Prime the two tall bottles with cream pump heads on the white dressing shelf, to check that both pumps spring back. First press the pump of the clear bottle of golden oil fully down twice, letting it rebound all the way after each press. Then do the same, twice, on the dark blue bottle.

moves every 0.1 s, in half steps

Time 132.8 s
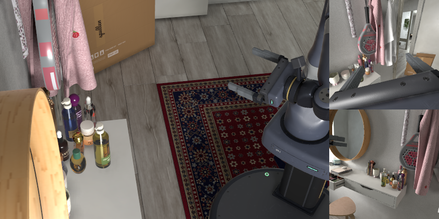C546 R552729514420507559555471578110e619689552

R499502502500500500460
R487508502498498499460
R468518502494494494460
R448532501491490488460
R429542501489486484460
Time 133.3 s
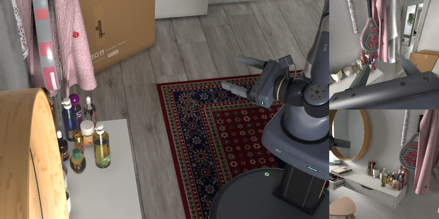C546 R544734514418515555549472582073e620689552

R416550500487482483460
R408554500485480482460
R404556500485480479460
R404556500485480479460
R402556499484480481460
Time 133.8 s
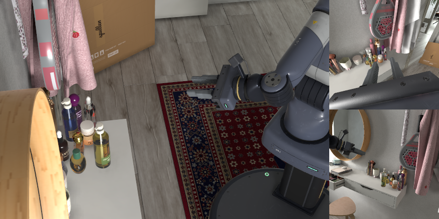C546 R519748514414537536529477593028e618689550

R404556500484480481500
R404558500485478479500
R407556499485478479500
R407556499482480480500
R407556499482480480500
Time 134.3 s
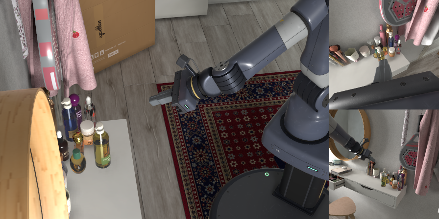C546 R493763514419557514508488599000e607690543

R414552499485482482500
R424544498489484484500
R437536499489486487500
R453528500492488490500
R465522500493492493500
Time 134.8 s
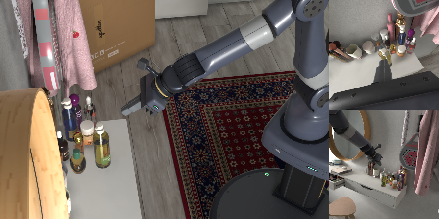C546 R475772514426567497495498600000e590695540

R477516500496494495500
R488510500497496498500
hold
R500502500500500500500
hold
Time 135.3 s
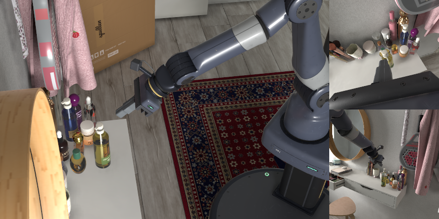C546 R473774514428569494492500600000e586696540

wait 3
R504502500
hold
R502502501
hold
hold
R471504501
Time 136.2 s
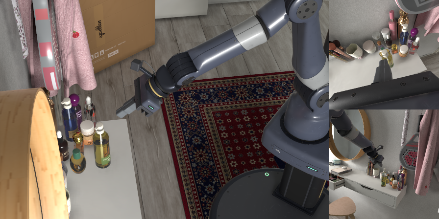C546 R473774514427569494492500600000e586696540

R443508501
R436518501
R445524502
R460526501
R474524500
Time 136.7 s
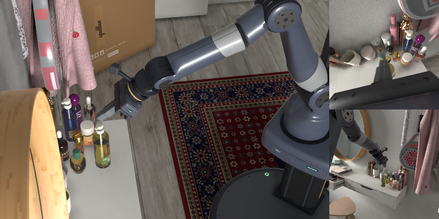C546 R458779514428569494492500600000e572703537

R490522501
R499522502
R502524501
R503528499
R506540501
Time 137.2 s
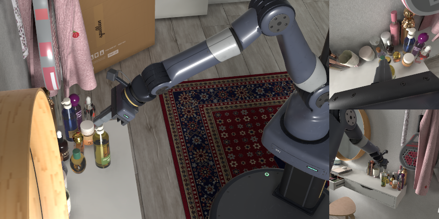C546 R457783514427568494492500600000e571704537

R506550501
R506550501
hold
hold
R502530504
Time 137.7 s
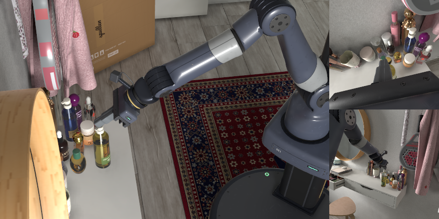C546 R457784513424565493492501600000e571704537

R501512503
R499496502
R499486502
R502488501
R500490500
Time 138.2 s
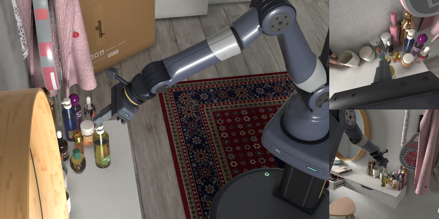C546 R457781514427568494492500600000e572704537

R502500501
R502510501
R503520499
R503530499
R504540500
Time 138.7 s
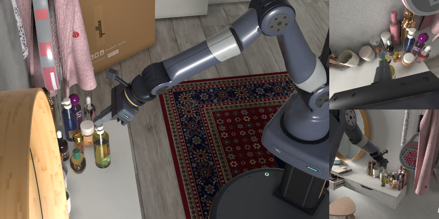C546 R457784514427568494492500600000e570704537

R506550501
R506550501
R505550503
hold
hold
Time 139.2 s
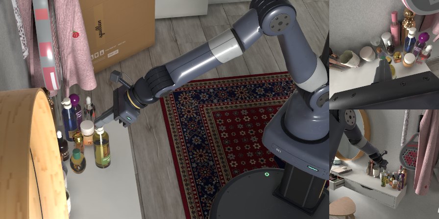C546 R457784513424565493492501600000e571704537

R501530503
R499510502
R497492501
R498478503
R494470513499502497500
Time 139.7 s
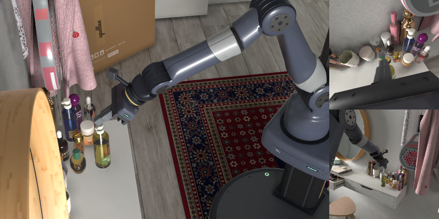C546 R457781514427568494492500600000e572704537

R491464527500506500500
R481474554500512500500
R472484577500516500500
R470498580500516500500
R472504572502514501500
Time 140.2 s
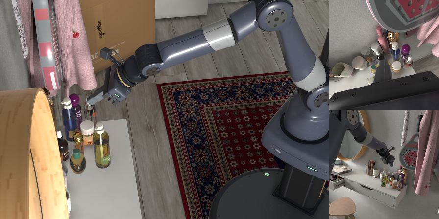C546 R451775529427569502503500600000e570704541

R479506557502510501500
R487508541500508500500
R494506522
R499502506
hold
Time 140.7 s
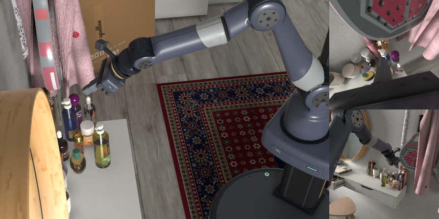C546 R447776538427569507509500600000e567706544

hold
R471504501
R443506505
R435516507
R445518506
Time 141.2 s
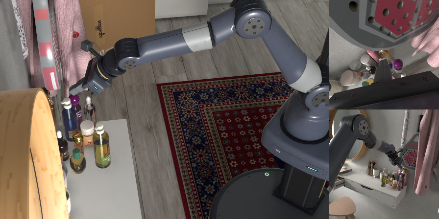C546 R436778539428569507509500600000e559712544

R459520505
R474520505
R489520503
R498520499
R503524499
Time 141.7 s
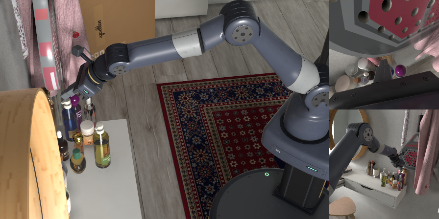C546 R430784540428569507509500600000e553718544

R504530500
R507540500
R507552500
R506552501
hold
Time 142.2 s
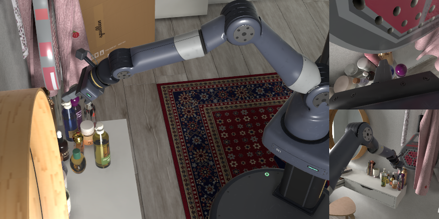C546 R431785540424565506509501600000e553718544

hold
R502532501
R500512500
R497496501
R499486502
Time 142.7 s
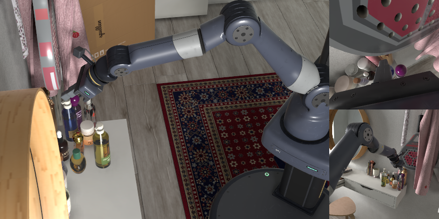C546 R430784540427568507509500600000e553718544

R502488501
hold
R503500499
R502508501
R502520501
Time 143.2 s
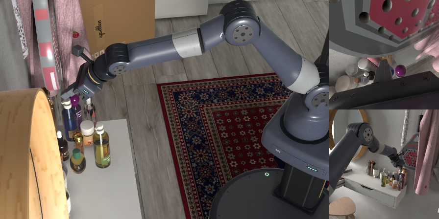C546 R430783540427568507509500600000e553718544

R504530500
R505540499
R507552500
R506552501
hold
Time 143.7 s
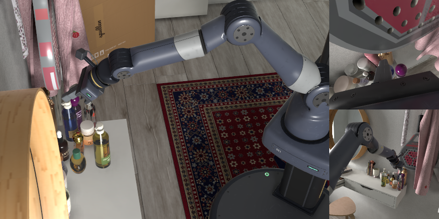C546 R431785540424565506509501600000e553718544

hold
R502530501
R499510502
R497492501
R502482501
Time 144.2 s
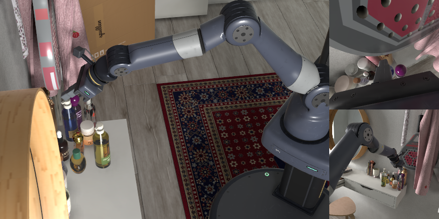C546 R431783540427568507509500600000e553718544

R517474499
R534464498500500500540
R556460497500500500540
R571454494500500500540
R584448493500500500540
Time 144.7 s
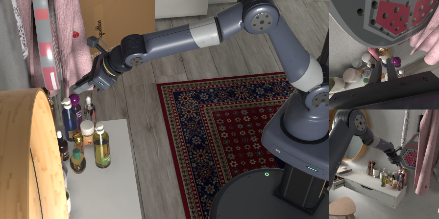C546 R444772539427568507509500600020e564708544

R589446493500500500540
R581450493500500500540
R565458493500500500540
R547468496501500498540
R533476499501500498540
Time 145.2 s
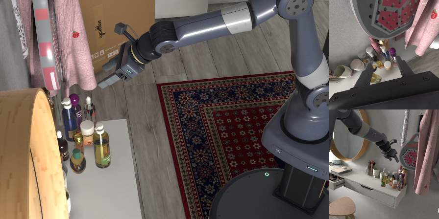C546 R462760537427568507509499600065e583697545

R517488499498500499540
R505498499498500499540
hold
hold
hold
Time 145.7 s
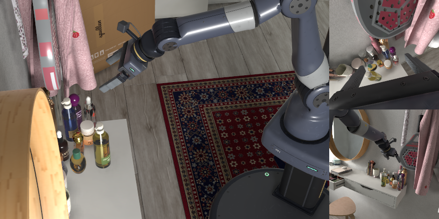C546 R463759537427568506509500600109e585696545

hold
hold
hold
hold
hold
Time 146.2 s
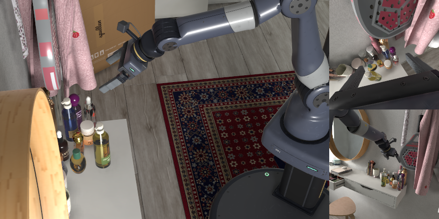C546 R463759537427568506509500600109e585696545

hold
hold
hold
hold
hold
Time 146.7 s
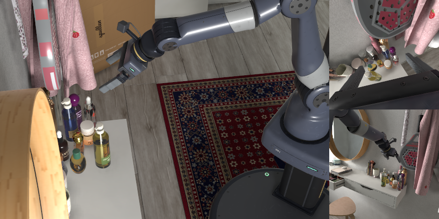C546 R463759537427568506509500600109e585696545

done
